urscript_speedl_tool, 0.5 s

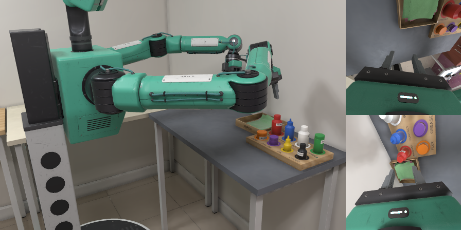R 372 365 1183, 29 93 21, -89 34 -29, 50. L 248 367 1384, -15 92 -36, 24 -32 -92, 50. Base. Camera 546, -1 33 94, 100 5 0

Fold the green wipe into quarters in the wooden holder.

speedl(in_tool([0.013, 0.040, -0.016, -0.08, 0.02, 0.12]), a=5) # right
rq_move(140) # right
speedl(in_tool([-0.043, -0.003, 0.008, 0.38, -0.36, 1.18]), a=5) # left
rq_move(138) # left
set_base([0.000, 0.000, 0.000])
